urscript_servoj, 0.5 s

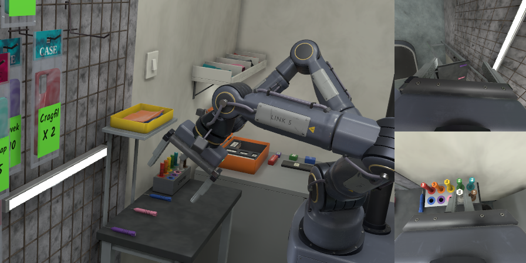R joints 13 43 13 101 -124 18 100, 627 -208 105, 69 6 -72, 7 -100 -2, 15. L joints -59 -40 -58 111 -55 64 -80, 372 432 290, 50 -2 -87, 86 7 50, 110. Torso joints 507. Base. Camera -66 1416 713, 36 -89 -28, -91 -40 10
servoj([0.2295, 0.7592, 0.2341, 1.7655, -2.1560, 0.3141, 1.7371]) # right
rq_move(221) # right
servoj([-1.0331, -0.6921, -1.0118, 1.9363, -0.9579, 1.1253, -1.4005]) # left
rq_move(0) # left
set_torso([0.507])
set_base([0.000, 0.000, 0.0000])

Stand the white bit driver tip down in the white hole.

servoj([0.2675, 0.7936, 0.2717, 1.7638, -2.2221, 0.3426, 1.7722]) # right
rq_move(227) # right
